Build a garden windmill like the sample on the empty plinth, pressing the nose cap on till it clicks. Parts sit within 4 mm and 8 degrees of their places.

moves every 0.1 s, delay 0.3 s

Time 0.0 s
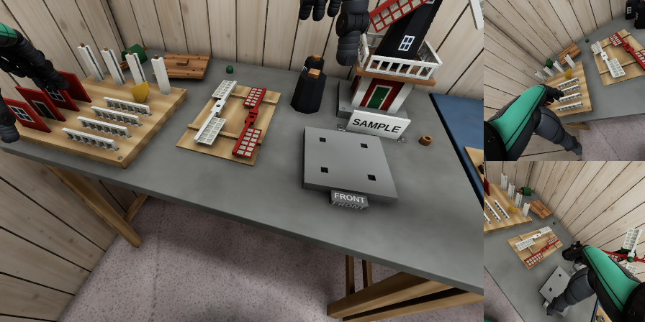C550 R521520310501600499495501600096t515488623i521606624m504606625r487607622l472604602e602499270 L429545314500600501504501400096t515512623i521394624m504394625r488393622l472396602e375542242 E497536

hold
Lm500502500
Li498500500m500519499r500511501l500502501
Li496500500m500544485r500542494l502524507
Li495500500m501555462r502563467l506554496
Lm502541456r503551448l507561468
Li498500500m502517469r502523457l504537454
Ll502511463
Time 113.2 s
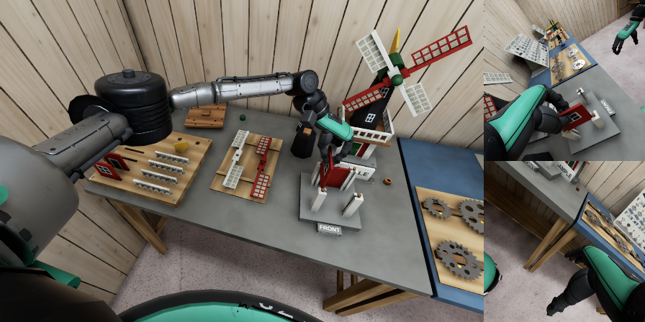C550 R615666222500600500529500596096t515488623i521606624m504606625r487607622l472604602e541587167 L558608345505599488402507517001t515460624i523445625m507444625r489457556l478458551e460551320 E517549

L500527500
L500530500
L500530499
L500526499
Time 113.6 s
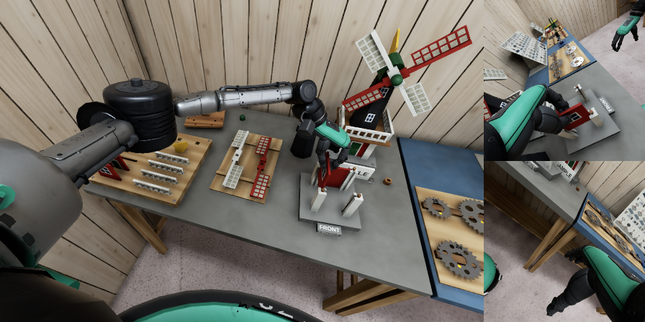C550 R615666222500600500529500596096t515488623i521606624m504606625r487607622l472604602e541587167 L558614345504599488402506517001t515460624i523445625m507444625r489457556l478458551e461553319 E517549

L500520500e507507496
L501515500
L500511501
L500506500
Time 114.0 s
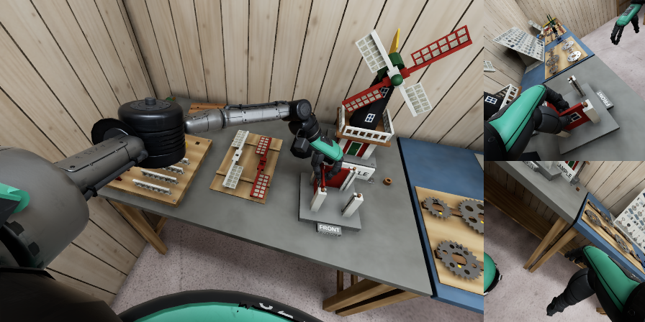C550 R615666222500600500529500596096t515488623i521606624m504606625r487607622l472604602e541587167 L558628345503599488402505517001t515460624i523445625m507444625r489457556l478458551e464560316 E517549

hold
hold
Lt502485495i499508497m499507497
Lt501495498i500503499m499502499
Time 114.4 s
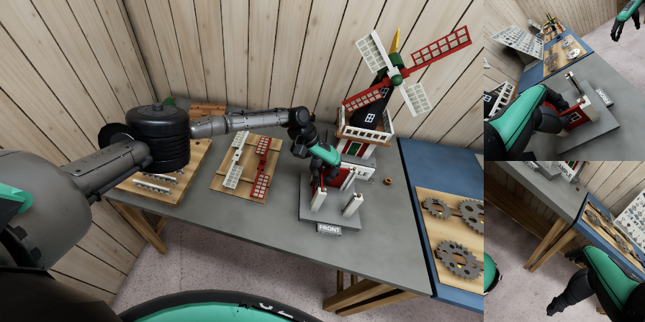C550 R615666222500600500529500596096t515488623i521606624m504606625r487607622l472604602e541587167 L558631346504599489402506517001t515460624i523445625m507444625r489457556l478458551e466562315 E517549

Lt500501500i500499500m500499500
Lt500501500i499498500
Lt500501500i499498500m501498500
Lt500502500i500498500m500498500
Lt500506500i500495500m500494500r500501501l500501501
Lt500507500i501495500m499495500r500500503
Lr500501504l500501504
Ll501501503
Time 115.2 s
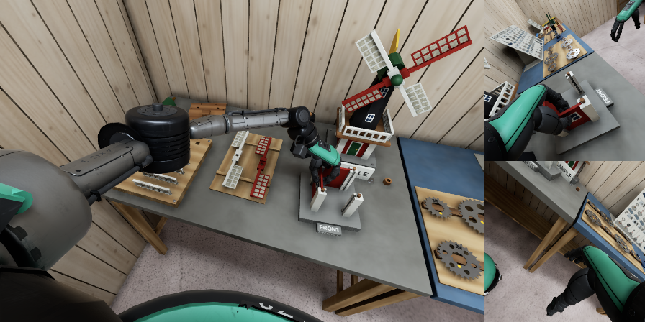C550 R615666222500600500529500596096t515488623i521606624m504606625r487607622l472604602e541587167 L558631346504599489402505517006t515463624i523442625m508442625r489457556l478458551e466562315 E517549

L500498500t500499500i500501500m499500500r500502507l501502507
L500489501t500493499i500503499m499503499l501501505
L498479503t500490498i500504499m500504499r500500502l501500502
L491475504t500495499i500502499m500503499r501500500l501500501
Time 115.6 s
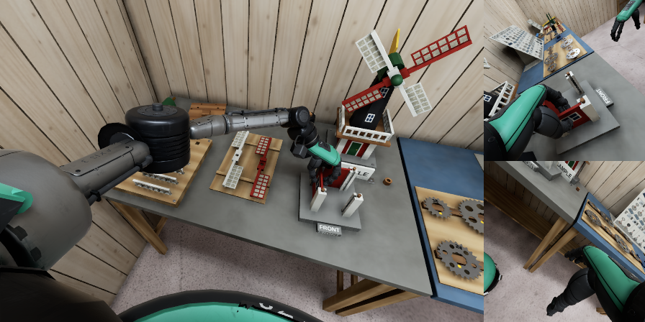C550 R615666222500600500529500596096t515488623i521606624m504606625r487607622l472604602e541587167 L558631346504599489402505517017t515469624i524437625m507437625r490458560l478460553e466562315 E517549

L482477506500498500500t500502500i500499500m500499500r500500501
L468481507500494500500t500508502i500496501m500497501e460487511
L456485509500491501500t500507501m500497501l500500501e449485509
L448489509500488501500e443486504
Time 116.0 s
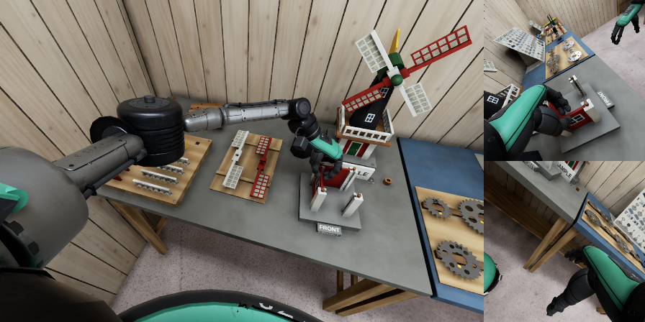C550 R615666222500600500529500596096t515488623i521606624m504606625r487607622l472604602e541587167 L557624346504599489402506517006t515462623i524441624m506440624r490459564l479461558e462558317 E517549

L446491509500487501500e443488498
L444493509500486501500e444488493
L444495509500486502500e448488489
L445497509500486502500e452489486
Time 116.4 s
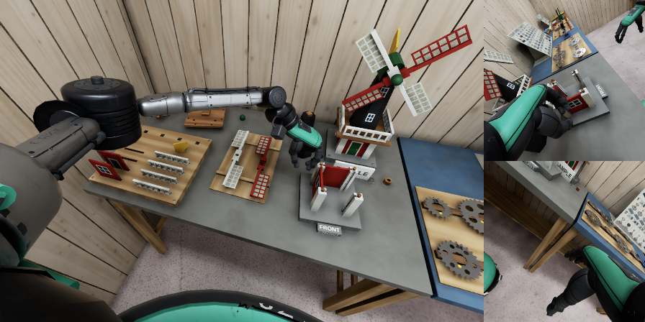C550 R615666222500600500529500596096t515488623i521606624m504606625r487607622l472604602e541587167 L540618350505599490400505505017t515469624i524437625m506437625r490459566l479461559e442553320 E517549

L445497509500486501500e455489483
L444498509500486501500
L444498509501486502500
L445500509501486502500
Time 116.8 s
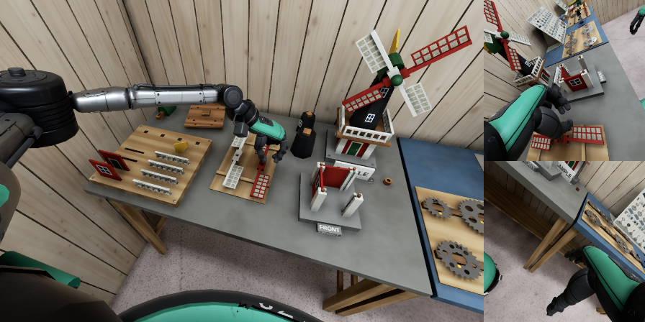C550 R615666222500600500529500596096t515488623i521606624m504606625r487607622l472604602e541587167 L517615354505600492401504484017t515469624i524437625m506437625r490459566l479461560e420548316 E517549

L445500509500486501500
L445500509500486501500
L444500509500486502500
L444501509501486502500
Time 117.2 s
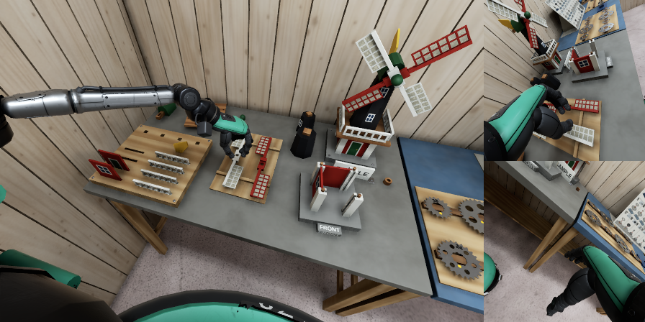C550 R615666222500600500529500596096t515488623i521606624m504606625r487607622l472604602e541587167 L496615357505600494406503467017t515469624i524437625m506437625r490459566l479461560e402544306 E517549

L445501508501486501500
L445502508500486501500
L445502509500486502500
L444503509500486502500
